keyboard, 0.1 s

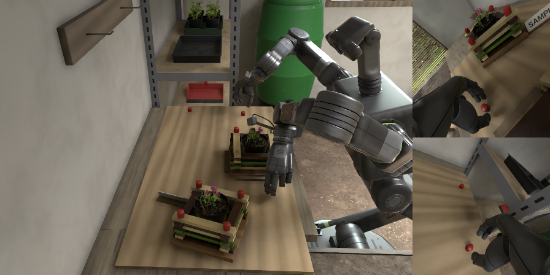R 146 636 1283, 0 100 0, -68 0 73, 34, tips 15 22 124, 24 71 125, 6 71 125, -10 40 66, -22 39 59. L 187 676 788, 1 100 -1, 30 1 95, 30, tips 15 -24 124, 24 -68 125, 6 -70 125, -10 -40 66, -21 -39 59. Base. Camera 709, -1 53 85, 100 2 0

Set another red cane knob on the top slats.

L> x2 thumb -1 4 1 index 0 0 1 middle 0 -2 1 ring 0 1 2
